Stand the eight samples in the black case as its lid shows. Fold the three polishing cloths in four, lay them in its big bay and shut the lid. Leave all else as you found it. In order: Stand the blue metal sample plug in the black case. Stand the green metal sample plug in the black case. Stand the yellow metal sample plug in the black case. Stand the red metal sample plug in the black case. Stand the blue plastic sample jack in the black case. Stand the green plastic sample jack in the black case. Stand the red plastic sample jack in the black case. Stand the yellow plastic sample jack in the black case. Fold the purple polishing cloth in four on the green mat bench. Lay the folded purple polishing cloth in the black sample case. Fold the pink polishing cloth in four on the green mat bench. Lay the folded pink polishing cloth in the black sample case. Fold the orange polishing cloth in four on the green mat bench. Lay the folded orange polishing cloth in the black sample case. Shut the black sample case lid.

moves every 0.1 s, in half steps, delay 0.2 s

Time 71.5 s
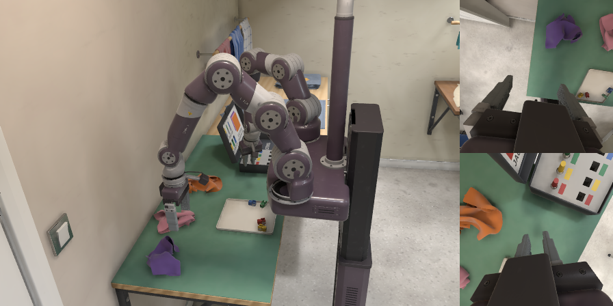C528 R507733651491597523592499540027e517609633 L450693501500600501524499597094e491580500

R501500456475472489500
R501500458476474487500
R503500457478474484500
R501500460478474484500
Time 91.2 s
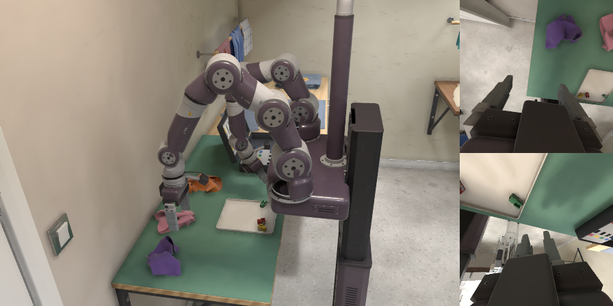C528 R523736620545586522455501589030e503618605 L450693501500600501524499597094e491580500

R494504470509468489500
R494502470509468489500
R494506470509468489500
R493510471511468491500
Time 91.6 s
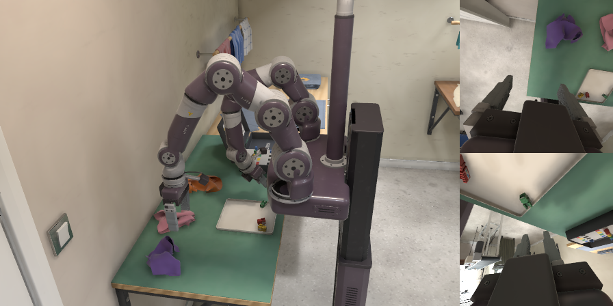C528 R521737613545580539435501576030e500622591 L450693501500600501524499597094e491580500

R493528475509472493500
R496550482507480495500
R499558490504488498500
R502550498
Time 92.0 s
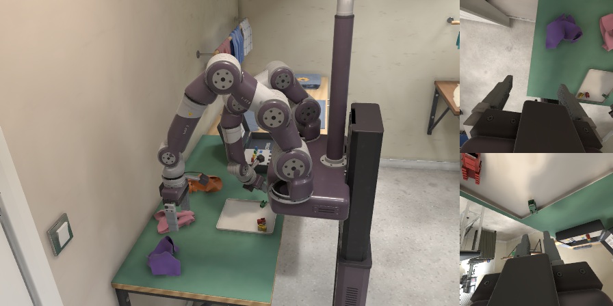C528 R520743607541574553421500561030e498631577 L450693501500600501524499597094e491580500

R502532500
hold
hold
hold
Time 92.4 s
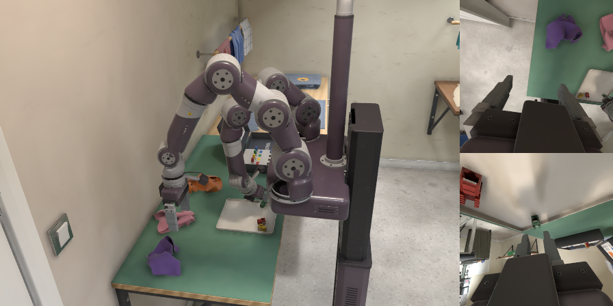C528 R519750607540574554420500559030e497639576 L450693501500600501524499597094e491580500

hold
R502500502
R502502502
R502512502
R500522502
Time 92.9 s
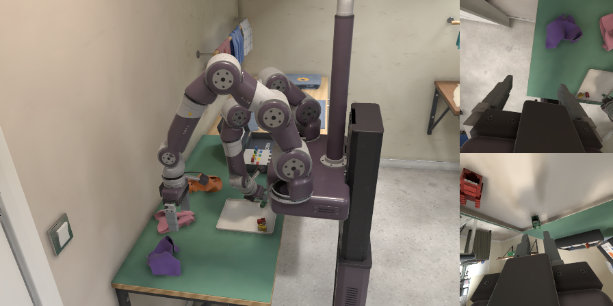C528 R520750607540574554420500559030e497639576 L450693501500600501524499597094e491580500

R500532504
R500534504498500500500
R500530502
R500522500
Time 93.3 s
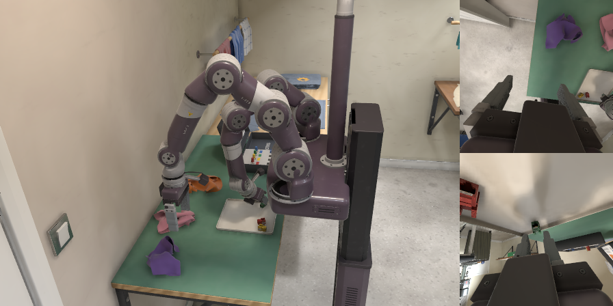C528 R519755608540574554420500559030e497645576 L450693501500600501524499597094e491580500

hold
hold
hold
hold
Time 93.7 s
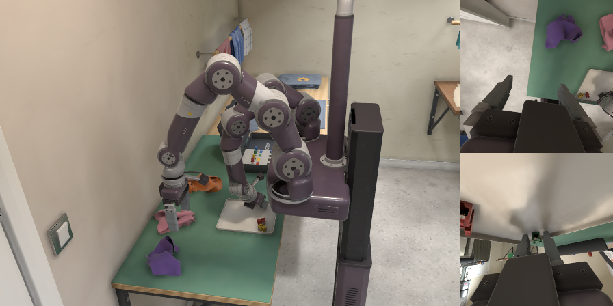C528 R519759608540574554420500559030e497648576 L450693501500600501524499597094e491580500

R502500502
R502500502500500500492
hold
hold
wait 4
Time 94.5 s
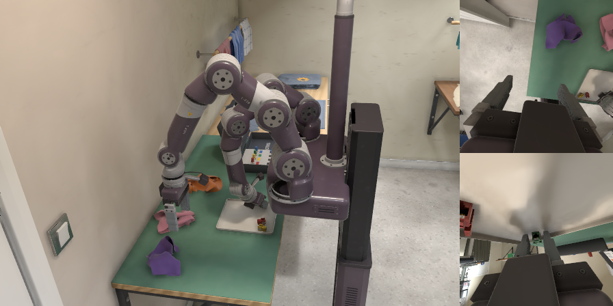C528 R519759608540574554420500559030e497648577 L450693501500600501524499597094e491580500

R502498500500500502492
hold
R502498502500500500493
hold
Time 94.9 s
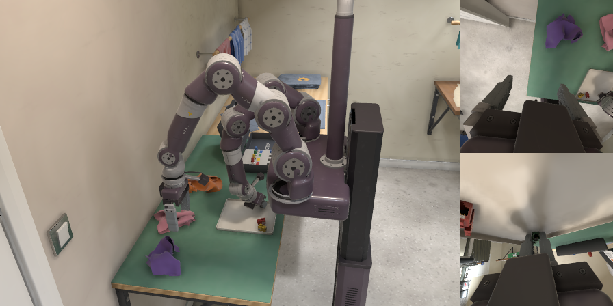C528 R519759608540574554420500559017e497648576 L450693501500600501524499597094e491580500

R502500502500500500493
hold
hold
hold
hold
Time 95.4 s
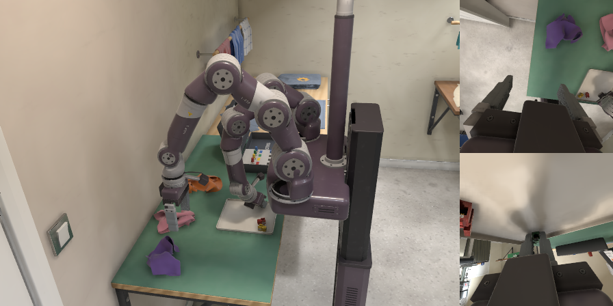C528 R519759608540574554420500559016e497648577 L450693501500600501524499597094e491580500

hold
R500500502
hold
R502500502
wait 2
R502474502
R502446502
R503424506496508502500
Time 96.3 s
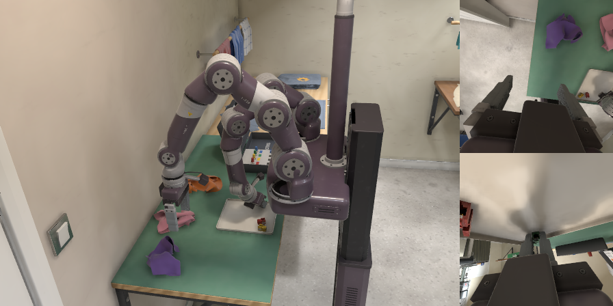C528 R519759608540574554420500559016e497646577 L450693501500600501524499597094e491580500

R506418513494516503500
R505436524491524507500
R506464530489530509500
R506482532489532511500
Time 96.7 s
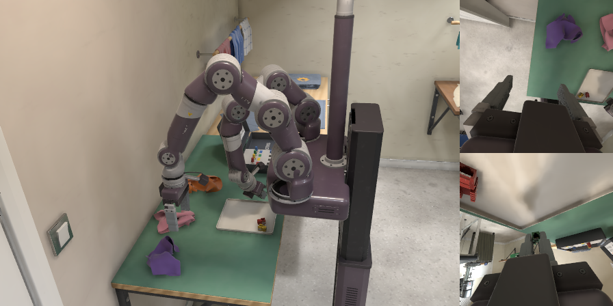C528 R519744609541577548424500565016e498629584 L450693501500600501524499597094e491580500

R504490530489532511500
R501492528491532513500
R503492528492532515500
R504492530492532515500
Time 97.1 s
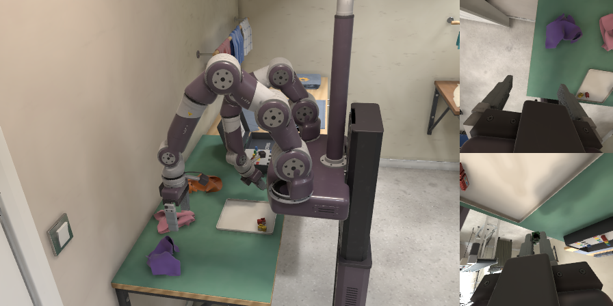C528 R520741616544584531441501580016e500623599 L450693501500600501524499597094e491580500

R504492530492532515500
R502494530494532515500
R500492530496532517500
R500492530496532517500
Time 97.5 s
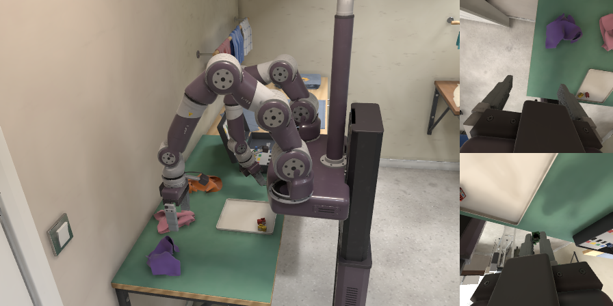C528 R520739623539591514464501593016e505618612 L450693501500600501524499597094e491580500

R502492530496532517500
R502494530498532516500
R500494532500532516500
R502494532500532518500
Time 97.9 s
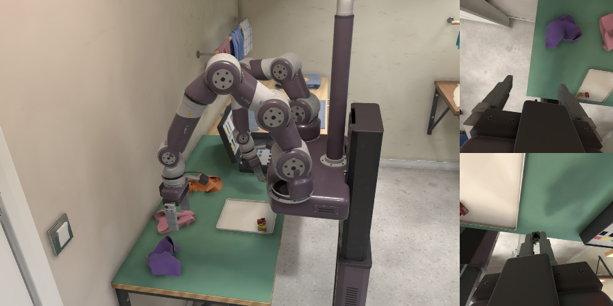C528 R520738629531595504484501599016e511614623 L450693501500600501524499597094e491580500

R502494532500532518500
R502494532502532518500
R502494532502530516500
R502494532504530518500
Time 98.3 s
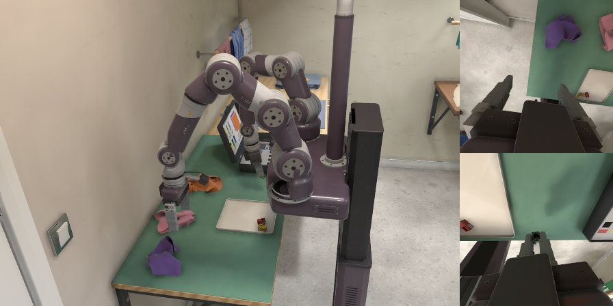C528 R520737636518598498507501600016e518612631 L450693501500600501524499597094e491580500

R502494534504532518500
R502494536506532517500
R504496536506532515500
R502494536508532517500e520494536 Le502500500
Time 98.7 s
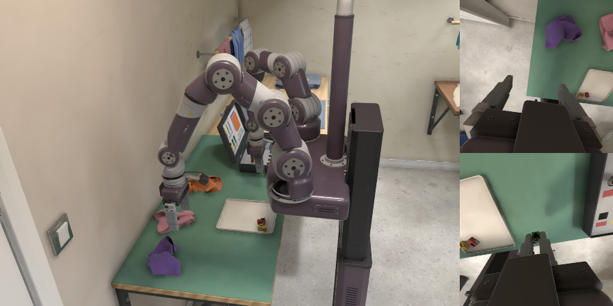C528 R520736643505600497529501596016e523610639 L450693501500600501524499597094e491580500

R504494534508532517500e522496532
R504496536510532515500e525498523
R506496536510532515500
R506496538512532515500
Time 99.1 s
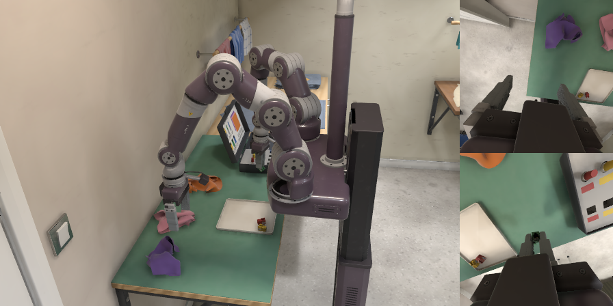C528 R521735652492600504553501585016e528609645 L450693501500600501524499597094e491580500

R508496537514532514500
R508496537514532512500
R508496537514532512500
R510496537516530512500
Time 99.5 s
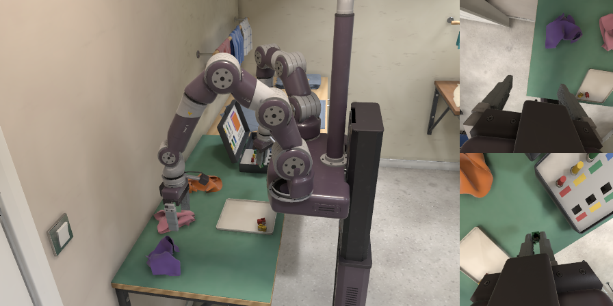C528 R522735659485598513569501572016e533610648 L450693501500600501524499597094e491580500

R512496537517530510500
R513496539517532510500
R512498537517532510500
R515498539517532508500
